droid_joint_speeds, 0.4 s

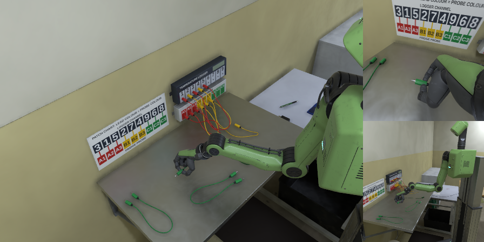R joints 11 2 93 -59 43, 591 -157 46, 25 37 -89, 84 -55 0, 1, tips 17 35 106, 18 57 107, 7 45 64, -10 43 57. Torso joints 858. Base. Camera 294 620 1030, 25 -72 -65, -96 -26 -8

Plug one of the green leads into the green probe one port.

[0.14, 0.33, 0.50, -0.55, 0.03, 1.00, 0.002, 0.012, -0.007, 0.003, -0.009, -0.007, 0.000, 0.001, -0.003, 0.000, 0.003, -0.003, 0.000, 0.000, 0.000, 0.000]
